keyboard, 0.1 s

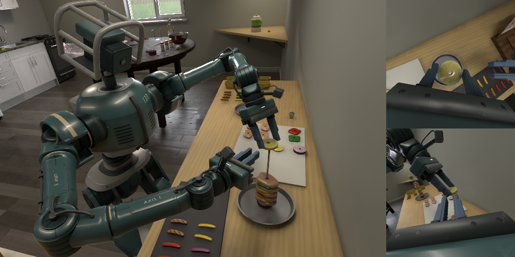R 130 421 564, 72 3 69, 69 1 -72, 14. L 198 430 639, 27 87 -42, -84 0 -54, 57. Base. Camera 704, -4 50 87, 100 9 0

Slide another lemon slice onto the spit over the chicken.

L> f3 s3 x1
